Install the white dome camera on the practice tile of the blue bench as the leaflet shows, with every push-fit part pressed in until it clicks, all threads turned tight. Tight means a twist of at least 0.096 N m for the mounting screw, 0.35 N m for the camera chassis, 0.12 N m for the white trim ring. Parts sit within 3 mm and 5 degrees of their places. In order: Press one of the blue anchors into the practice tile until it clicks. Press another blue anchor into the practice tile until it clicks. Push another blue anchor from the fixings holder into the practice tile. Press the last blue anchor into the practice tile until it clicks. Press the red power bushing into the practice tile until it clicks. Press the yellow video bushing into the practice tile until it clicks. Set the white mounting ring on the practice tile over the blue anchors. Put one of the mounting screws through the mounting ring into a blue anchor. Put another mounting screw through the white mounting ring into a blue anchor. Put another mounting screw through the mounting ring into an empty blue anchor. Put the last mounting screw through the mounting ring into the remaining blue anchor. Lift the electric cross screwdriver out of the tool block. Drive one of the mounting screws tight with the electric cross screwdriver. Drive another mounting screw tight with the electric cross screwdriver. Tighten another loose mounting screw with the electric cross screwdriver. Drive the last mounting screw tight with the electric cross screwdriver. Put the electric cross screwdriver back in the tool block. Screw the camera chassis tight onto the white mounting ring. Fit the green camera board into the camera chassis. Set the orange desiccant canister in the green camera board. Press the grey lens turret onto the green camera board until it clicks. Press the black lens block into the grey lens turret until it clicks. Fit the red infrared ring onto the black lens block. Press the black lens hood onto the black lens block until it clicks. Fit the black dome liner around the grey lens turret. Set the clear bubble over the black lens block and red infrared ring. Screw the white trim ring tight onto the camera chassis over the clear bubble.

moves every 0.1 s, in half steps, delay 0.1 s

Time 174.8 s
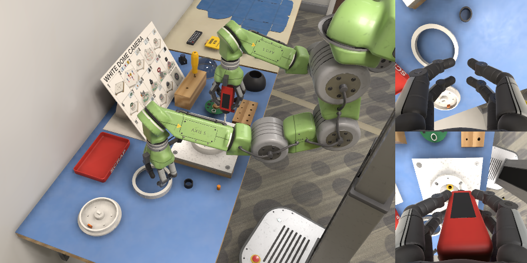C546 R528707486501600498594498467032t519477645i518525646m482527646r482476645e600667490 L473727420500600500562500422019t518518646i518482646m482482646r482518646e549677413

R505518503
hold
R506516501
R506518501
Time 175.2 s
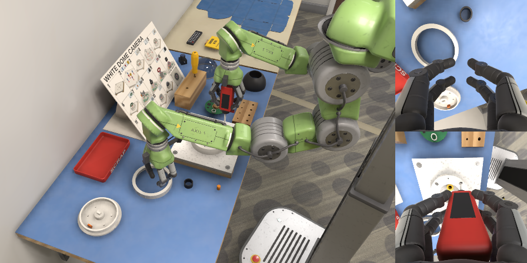C546 R527708487501600498594498467032t519477645i518525646m482527646r482476645e600667490 L473727420500600500562500422019t518518646i518482646m482482646r482518646e549677413

hold
hold
R504518501
R504520501
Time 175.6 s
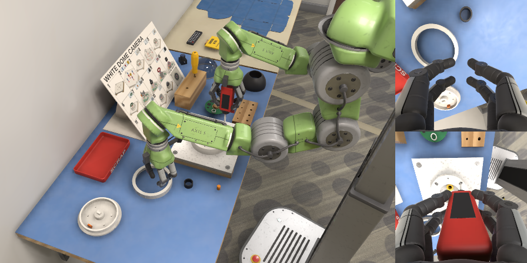C546 R527708486501600498594498467032t519477645i518525646m482527646r482476645e600667490 L473727420500600500562500422019t518518646i518482646m482482646r482518646e549677413

Re511496502
R507520503
hold
R507520503
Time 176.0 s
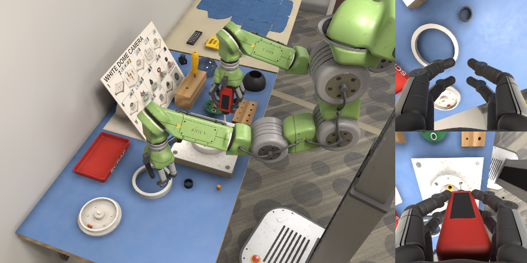C546 R527708486501600498594498467032t519477645i518525646m482526646r482475645e601667490 L473727420500600500562500422019t518518646i518482646m482482646r482518646e549677413

hold
R506520501
hold
hold
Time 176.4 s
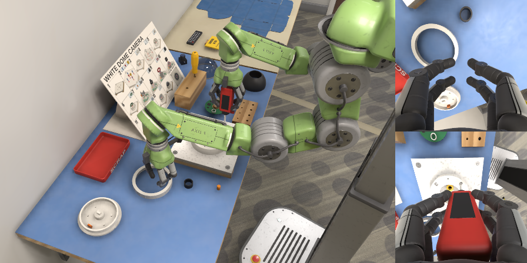C546 R527709486501600498594498467032t519477645i518525646m482526646r482475645e601667490 L473727420500600500562500422019t518518646i518482646m482482646r482518646e549677413

R506520501
hold
hold
R506518501
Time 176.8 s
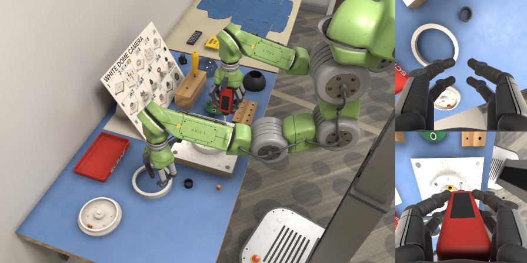C546 R527709486501600498594498467032t519477645i518525646m482526646r482475646e601668490 L473727420500600500562500422019t518518646i518482646m482482646r482518646e549677413

hold
hold
hold
hold
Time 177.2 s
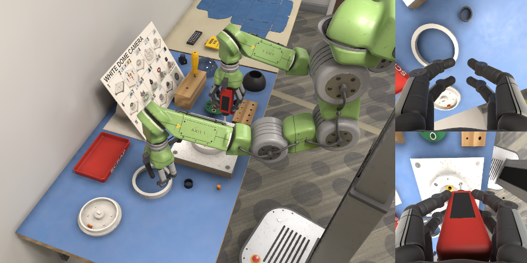C546 R527710486501600498594498467032t519477645i518525646m482526646r482475646e601668490 L473727420500600500562500422019t518518646i518482646m482482646r482518646e549677413

hold
hold
hold
hold
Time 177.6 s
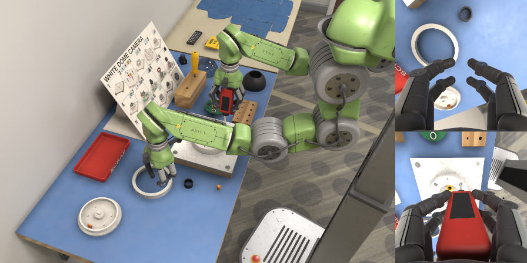C546 R527710486501600498595498468031t519477645i518525646m482527646r482476645e601668490 L473727420500600500562500422019t518518646i518482646m482482646r482518646e549677413

hold
hold
hold
hold
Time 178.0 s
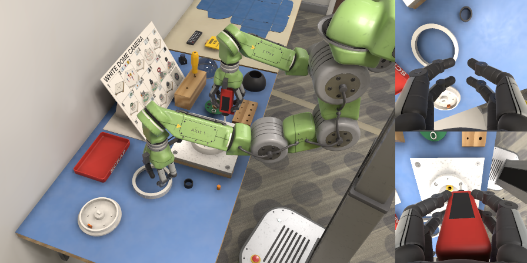C546 R527710486501600498595498469031t518477645i518524646m482527646r482476645e601668490 L473727420500600500562500422019t518518646i518482646m482482646r482518646e549677413

R505514503
R505516503
hold
hold
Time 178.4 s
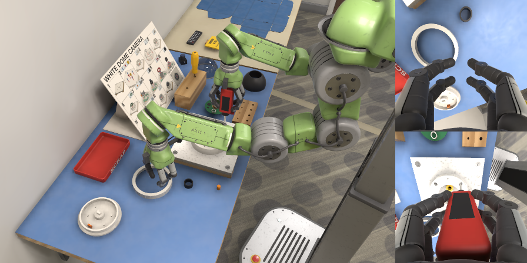C546 R527710486501600498595498469031t518477645i518524646m482527646r482476645e601668490 L473727420500600500562500422019t518518646i518482646m482482646r482518646e549677413

R505488503500502500500
R499462506500500500500
R487444526
R474430547
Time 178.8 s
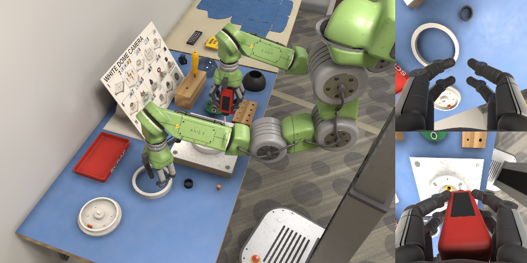C546 R526707489502600498596498471031t519477645i518525646m482527647r482476646e600665490 L472728420500600500562500422019t518518646i518482646m482482646r482518646e549677413

R466442567500506502500
R459474581500506500500
R451484589500506500500
R446492593e444470540 Le496502501
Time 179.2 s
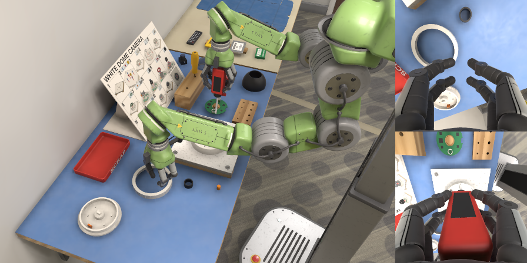C546 R518699504502600498594498467031t519478645i518525646m482527647r482476646e590657496 L473727420500600500562500422019t518518646i518482646m482482646r482518646e549677413

R446494593502504500500
R450492592
R453490591500504502500
R453492591501504504500
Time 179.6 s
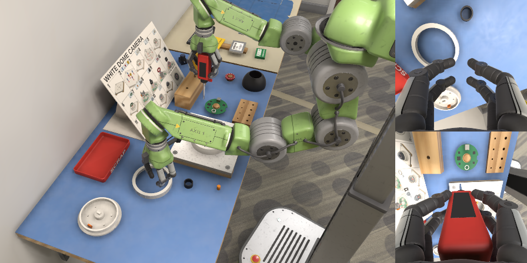C546 R506698523503600498593496465031t519478645i518525646m482527647r482476646e578651505 L473727420500600500562500422019t518518646i518482646m482482646r482518646e549677413

R453496591503504503500
R453502587502504501500
R457512578500504502500
R464520564501502504500
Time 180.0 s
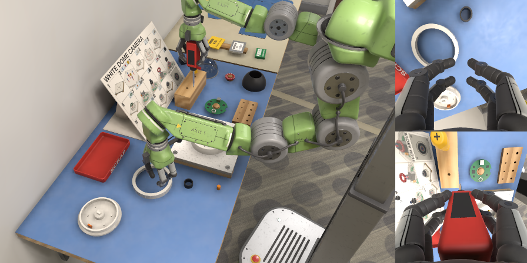C546 R496699541504600498592495462031t519478645i518525646m482527647r482476646e566643516 L473727420500600500562500422019t518518646i518482646m482482646r482518646e549677413

R480524539
R494522518
R501516506
R502508501
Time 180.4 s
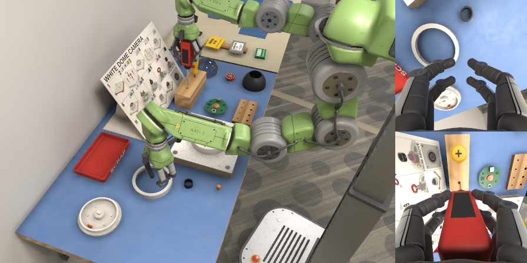C546 R493704547503600498592497462031t519478645i518525646m482527647r482476646e563643519 L473727420500600500562500422019t518518646i518482646m482482646r482518646e549677413

R502504501
hold
hold
hold
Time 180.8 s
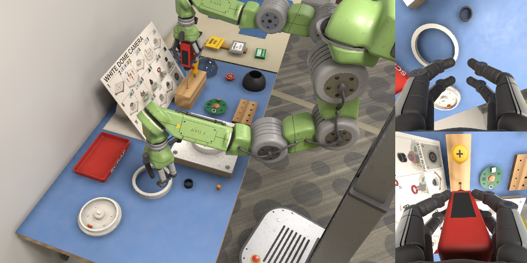C546 R492705547502600498592497462031t519478645i518525646m482527647r482476646e563643519 L473727420500600500562500422019t518518646i518482646m482482646r482518646e549677413

hold
hold
hold
hold
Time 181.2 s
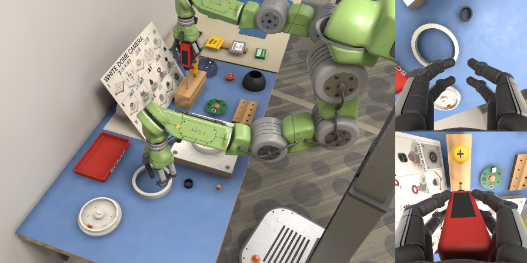C546 R492705547502600498592498462031t519478645i518525646m482527647r482476646e563643519 L473727420500600500562500422019t518518646i518482646m482482646r482518646e549677413

R504504499
R504510499498500500500
R504514499
R504516501
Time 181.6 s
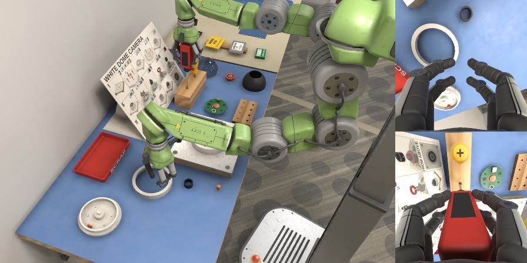C546 R492708547502600497592497462031t519478645i518525646m482527647r482476646e563644519 L473727420500600500562500422019t518518646i518482646m482482646r482518646e549677413

R506522501
R506524499
R506528499
R504528499
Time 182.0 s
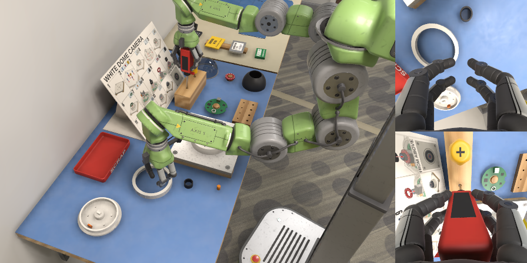C546 R492713547502600497592497462031t519478645i518525646m482527647r482476646e563646519 L473727420500600500562500422019t518518646i518482646m482482646r482518646e549677413

R504530499
R504528499
R506522499
R506518499
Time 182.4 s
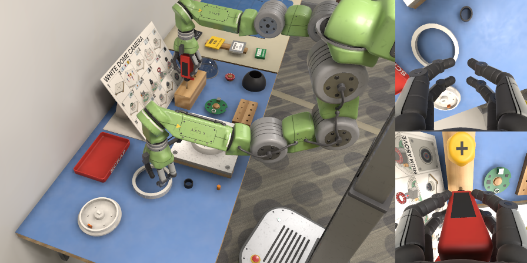C546 R492720547502600497592497462031t519478645i518525646m482527647r482476646e563648520 L473727420500600500562500422019t518518646i518482646m482482646r482518646e549677413

R506516501
R506510501
R504504499
R504498499
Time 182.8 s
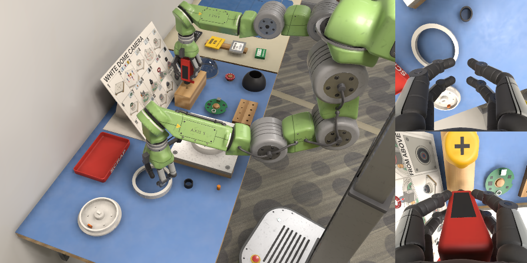C546 R492723547502600497592497462031t519478645i518525646m482527647r482476646e562648520 L473727420500600500562500422019t518518646i518482646m482482646r482518646e549677413

hold
hold
R506498499t500523491i500467485m500465485r500533486
R506500499t500508498i500488497m500487497r500512497
R506498499t500499500i500500501m500501500r500500501
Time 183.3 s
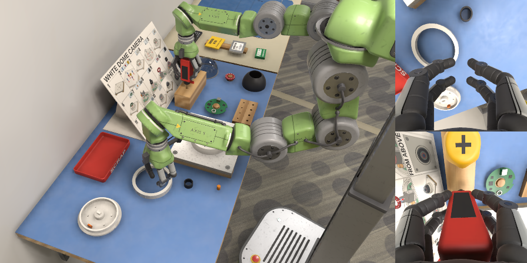C546 R492723547502600498592497462032t519477646i518526647m482527647r482475646e562648520 L473727420500600500562500422019t518518646i518482646m482482646r482518646e549677413

Rt500499500i500501500m500501500r500499500
R506496501t500499500i500501500m500502500r500499500
R506492501t500498499i500501499r500499499
R506476499t499494500i500505500m500505500r500495500
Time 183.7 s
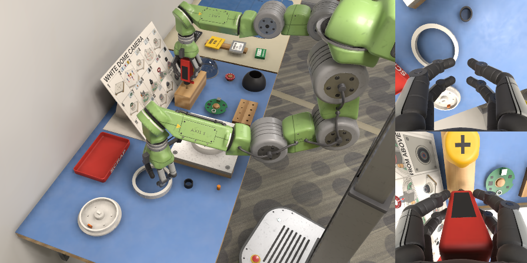C546 R492723547502600498592497462037t519475646i518528647m482530647r482473646e562648520 L473727420500600500562500422019t518518646i518482646m482482646r482518646e549677413

R506454499t499488500i500512499m500510499r500488499
R504430499t499487501m500511500r500487500
R506414499i500508500m500507500r500491501
R506402499m500503500r500496501
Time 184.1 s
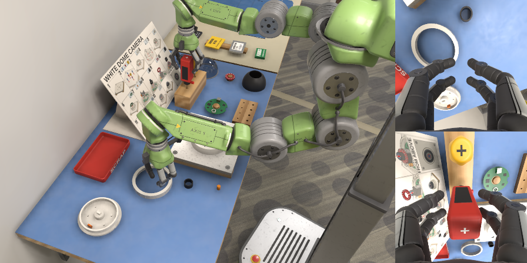C546 R492710547501600498592498462061t518462646i518539646m482540647r482461646e563646519 L473727420500600500562500422019t518518646i518482646m482482646r482518646e549677413

R509398504
R528414522500508498500
R549440542500516498500
R567478560500526498500
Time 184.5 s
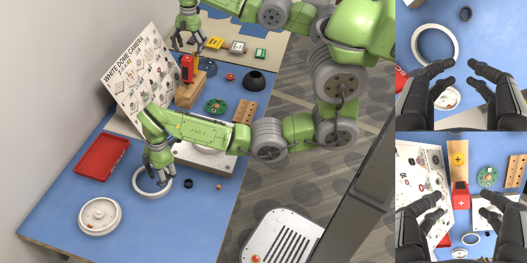C546 R497693551501600498590498457064t518460646i518540647m482540647r482460647e566640521 L473727420500600500562500422019t518518646i518482646m482482646r482518646e549677413

R578506570500534500500
R586526570502536500500
R589532565502534500500
R593534556500534498500
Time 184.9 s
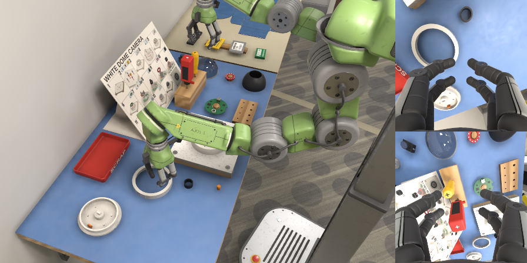C546 R513697565500600499577499437064t518460646i518540647m482540647r482460647e578649526 L473727421500600500562500422019t518518646i518482646m482482646r482518646e549677413

R597534547500534498500
R601534536501534498500
R603534527501534498500
R601534518501536498500
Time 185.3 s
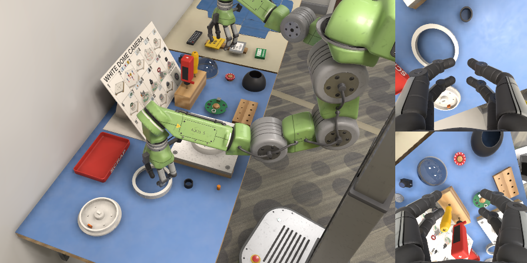C546 R533704573500600499559499420064t518460646i518540647m482540647r482460647e592658526 L473727420500600500562500422019t518518646i518482646m482482646r482518646e549677413

R595532513502536500500
R580530508500530498500
R563528508500522498500
R549528507
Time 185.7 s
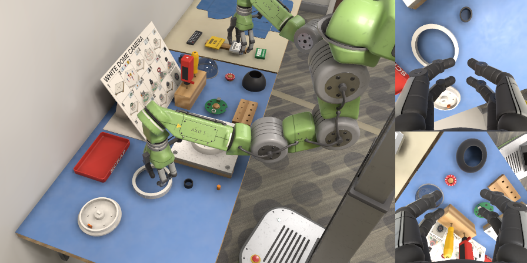C546 R550710575499600500541500409064t518460646i518540647m482540647r482460647e603666522 L473727420500600500562500422019t518518646i518482646m482482646r482518646e549677413

R538528504500504498500
R523518501
hold
hold
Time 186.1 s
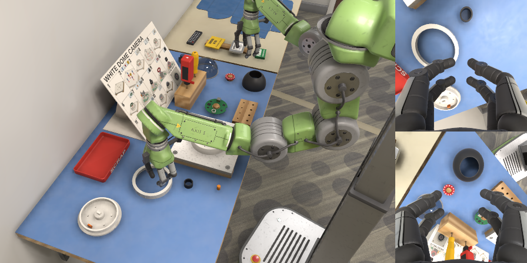C546 R554714576500600500539500408064t518460646i518540647m482540647r482460647e606669521 L473727421500600500562500422019t518518646i518482646m482482646r482518646e549677413

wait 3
R500498500
hold
R500500498
hold
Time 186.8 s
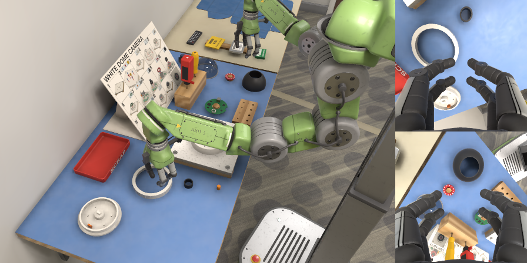C546 R554714576500600499539499408064t518460646i518540647m482540647r482460647e605669521 L473727421500600500562500422019t518518646i518482646m482482646r482518646e549677413

hold
hold
B500503500
B501512500
B502525500
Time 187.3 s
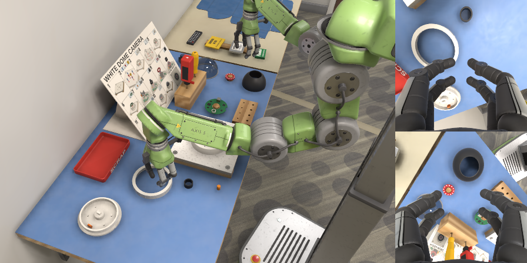C546 R554714576500600499539499408064t518460646i518540647m482540647r482460647e604669520 L473727420500600500562500422019t518518646i518482646m482482646r482518646e548677411

R498496492502500500500 B503538500
R493494487 B503548500
B504554500
B504556500
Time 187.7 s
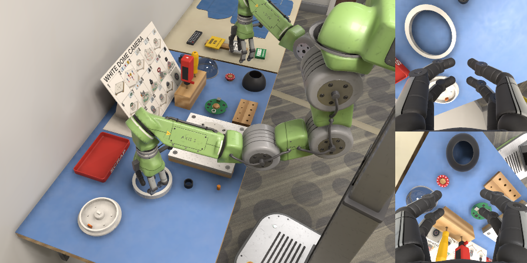C546 R543714563500600500539500408064t518460646i518540647m482540647r482460647e593669506 L462727408500600500562500422019t518518646i518482646m482482646r482518646e536677397

B504555500
B503549500
B503540500
B502528500
